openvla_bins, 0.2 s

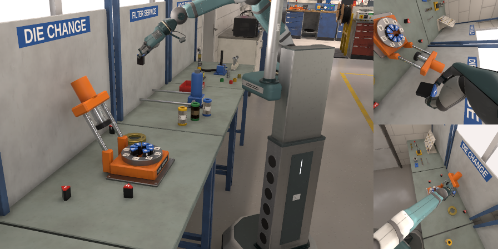R -199 -311 1685, -59 54 61, -48 37 -79, 15, tips 15 26 124, 16 66 125, 6 45 63. Base. Camera 754, 3 -94 -35

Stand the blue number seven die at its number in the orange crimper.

128 128 128 128 128 128 1 128 128 128 128 128 128 128 128 128 128 128 151
